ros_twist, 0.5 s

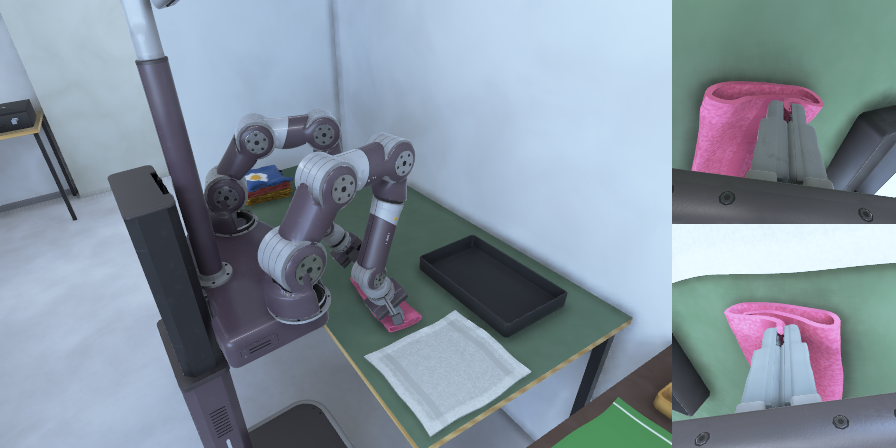R 349 -148 820, 44 7 -90, -90 8 -43, 4. L 399 71 822, 50 -18 -84, 86 -1 51, 4. Base. Camera -184 -806 1629, 42 75 -52, 85 -53 -7

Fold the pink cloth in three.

right_twist: {linear: {x: -0.005, y: 0.003, z: 0.003}, angular: {x: -0.01, y: 0.04, z: -0.02}}
right_gripper: {position: 0.030}
left_twist: {linear: {x: -0.005, y: 0.001, z: 0.003}, angular: {x: 0.01, y: 0.04, z: 0.00}}
left_gripper: {position: 0.029}
cmd_vel: {linear: {x: 0.000, y: 0.000}, angular: {z: 0.000}}
